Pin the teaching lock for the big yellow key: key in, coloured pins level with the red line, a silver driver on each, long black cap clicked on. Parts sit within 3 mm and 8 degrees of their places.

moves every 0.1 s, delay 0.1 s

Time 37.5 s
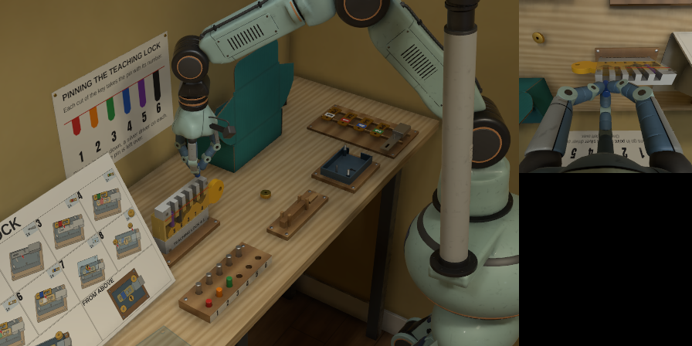C535 R470733593500600500409500457005t500490646i510506646m490506646e549638592

R503507498500500502500
R502509498
R501510499t500514492i481490487m518490488
R500511500t500505498i493496497m507496497
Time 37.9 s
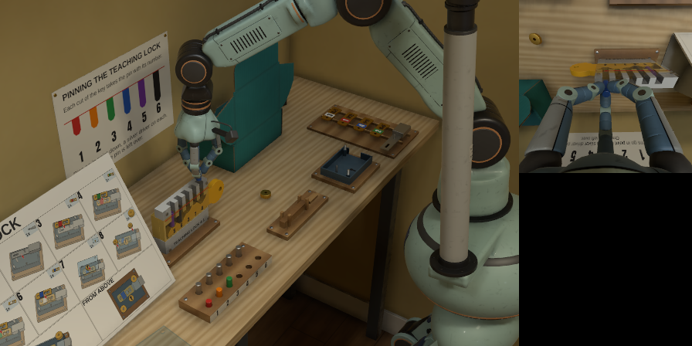C535 R471736593499600500409499457005t500490646i510506646m490506646e550637592

R500510500t500499500i501500500m499500500
R500506500t500497500i503501500m497502500
Rt500495499i504502499m496502499
Rt500491500i507504500m493504500
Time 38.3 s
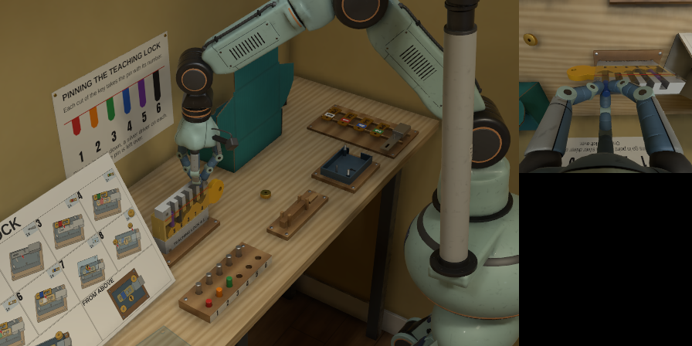C535 R470740593498600500410499457009t500488646i512506646m488506646e548638592

Rt500490500i507505500m494504500
Rt500491501i504503501m496503501
Rt500493502i502502501m499501501
Rt500496501
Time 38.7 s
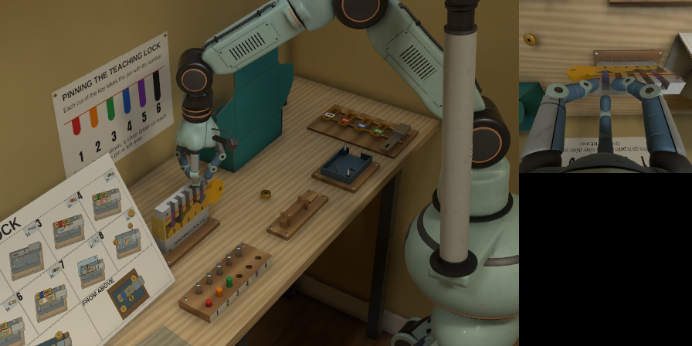C535 R471740593499600500410499457025t500479645i518510646m482510646e548638592

Rt500506498i492496497m508495496
Rt500515494i484491492m517490491
Rt500519492i480488488m520488487
Rt500513495i486492492m514492492
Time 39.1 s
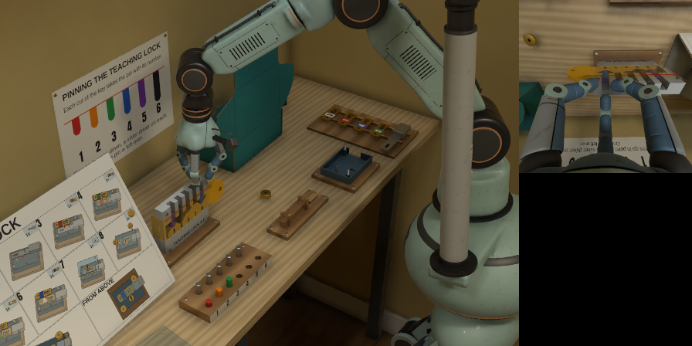C535 R471740593499600500410499457014t500482645i512507644m489507644e548638592

R501499499t500491505i511507506m488508506
R502494496
R503490490
R507494478
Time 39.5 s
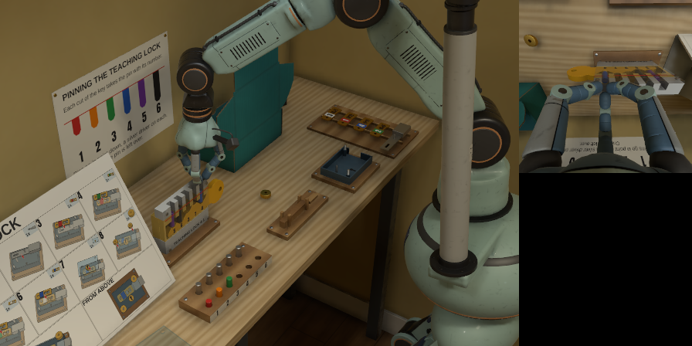C535 R471739592498600500410499457013t500483645i512507644m488507644e549638592

R511500467m498501501
R513505459
R514508455500499499500
R515511454
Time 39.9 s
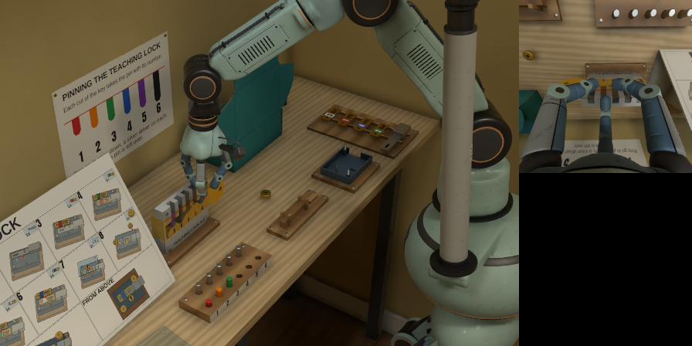C535 R475738579498600500410499457024t500480647i517510647m482510646e552635587

R515513453
R515513454
R515513455499500499500
R514516456
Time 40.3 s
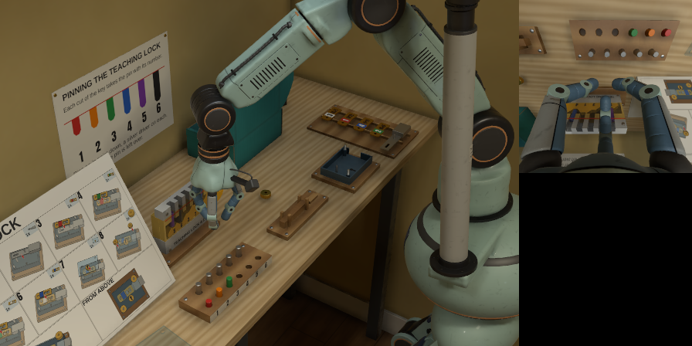C535 R481743559499600501410500457024t500480647i517510647m482510647e552635578

R513520459
R510525470
R506527484
R503527493
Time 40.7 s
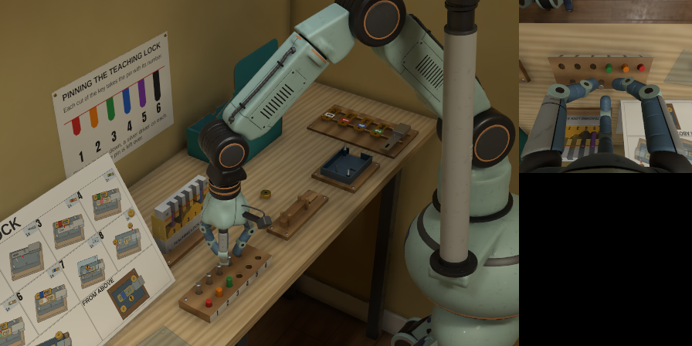C535 R487752542500600501410500457024t500480647i517510647m482510647e550638570

R500524498t500501500i499499500m501500500
R500520500500500500500t500505498i495497498m505497498
R500516501t500501500i499500500m501500500
R500508501t500505498i494496497m506496497
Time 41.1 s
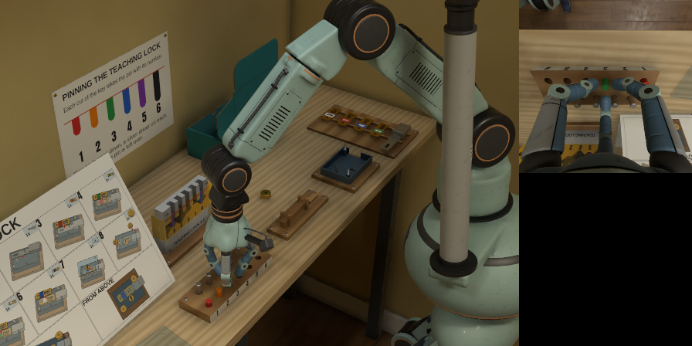C535 R487763540500600500410500456022t500481646i516509646m483510646e545643567

Rt500499501i502501501m499500501
R500500500
hold
hold
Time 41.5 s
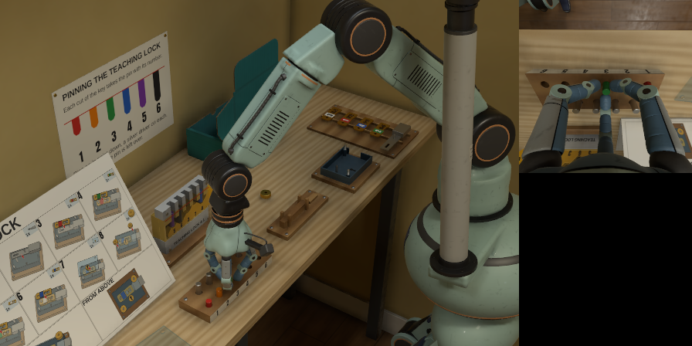C535 R487765540500600500410500456019t500482646i515509646m485509646e545644567

R499500500t500505500i496498500m504498500
hold
Rt500505500
Rt500505500i496497500m504498500
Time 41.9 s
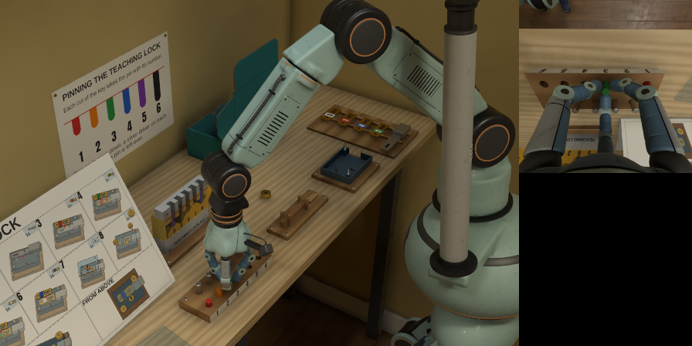C535 R487765540500600500410500456013t500486647i513508647m487507647e544644567

Rt500501500i499499500m501499500
R500499500t500510494i487492492m513492492
R500492500t500519488i476486482m524486482
R499484500t500522486i473485479m527485479
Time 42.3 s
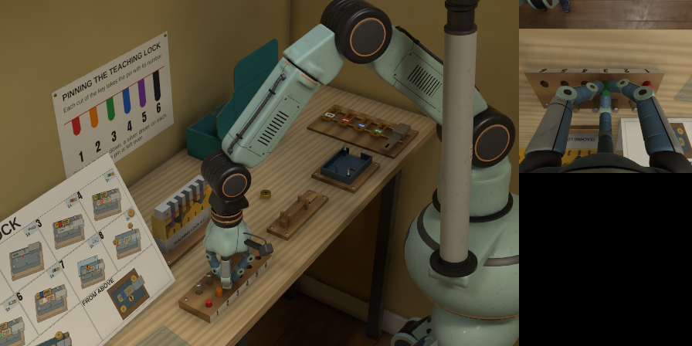C535 R487764540500600500410500456006t500490645i510506646m490505645e545643567

R499473501t500522486i472485478m528484478
R497465505t500523485i471484476m529484476
R491465516i470484475
R484469528
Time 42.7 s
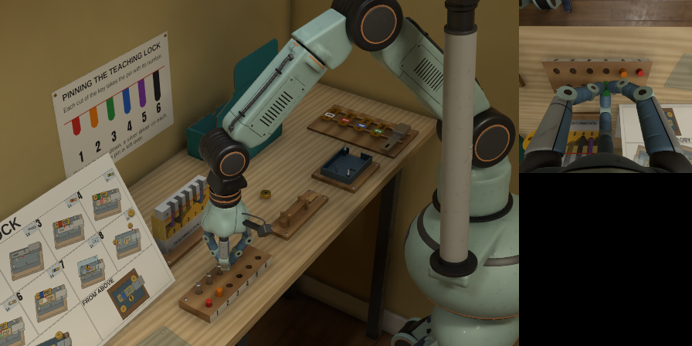C535 R486752542500600500410500456005t500490645i510505645m491505645e549639569

R480473535
R478477538
R478478539
R478478540
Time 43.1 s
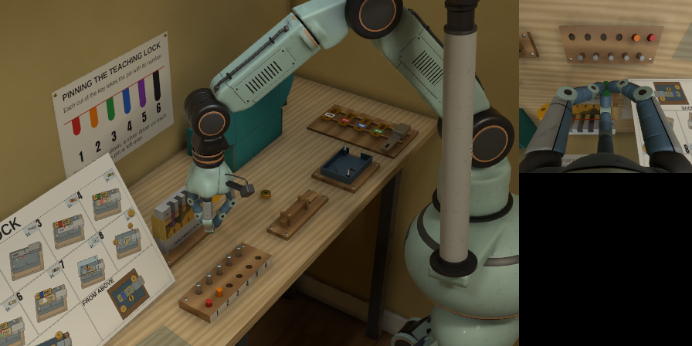C535 R477740557500600500410500457005t500491645i510506645m491505645e550636577

R478480540
R478484539
R480492536
R483498531
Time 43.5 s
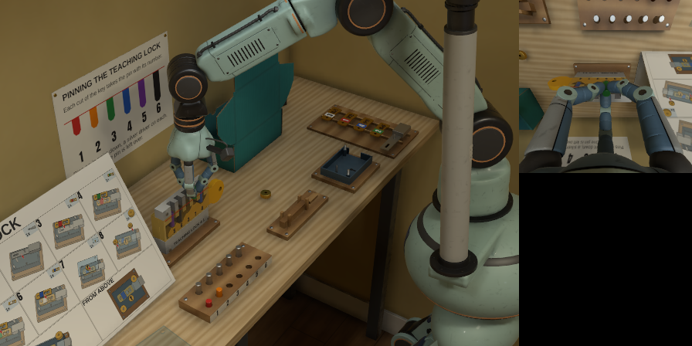C535 R468732575500600500410500457005t500491645i510506645m491505645e548638584

R488504522
R492507513
hold
R499501501
